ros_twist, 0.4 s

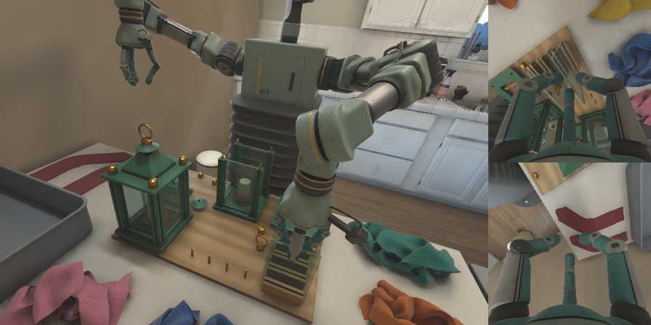R 370 -371 360, 0 0 -100, 55 -83 0, 34, tips 0 -25 146, 22 13 146, -22 13 146. L 624 197 171, -2 1 -100, 100 0 -2, 23, tips 0 20 146, 17 -10 146, -17 -10 146. Base. Camera 963 186 530, -83 -27 -50, -36 93 9

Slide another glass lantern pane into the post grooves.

right_twist: {linear: {x: 0.000, y: 0.000, z: 0.000}, angular: {x: 0.00, y: 0.00, z: 0.00}}
right_gripper: {position: 0.035}
right_thumb: {thumb_x: 0.000, thumb_y: 0.000, thumb_z: 0.000}
right_index: {index_x: 0.000, index_y: 0.000, index_z: 0.000}
right_middle: {middle_x: 0.000, middle_y: 0.000, middle_z: 0.000}
left_twist: {linear: {x: -0.001, y: -0.001, z: -0.003}, angular: {x: -0.01, y: -0.01, z: 0.00}}
left_gripper: {position: 0.018}
left_thumb: {thumb_x: 0.000, thumb_y: -0.013, thumb_z: 0.000}
left_index: {index_x: -0.008, index_y: 0.005, index_z: 0.000}
left_middle: {middle_x: 0.007, middle_y: 0.006, middle_z: 0.000}
cmd_vel: {linear: {x: 0.000, y: 0.000}, angular: {z: 0.000}}
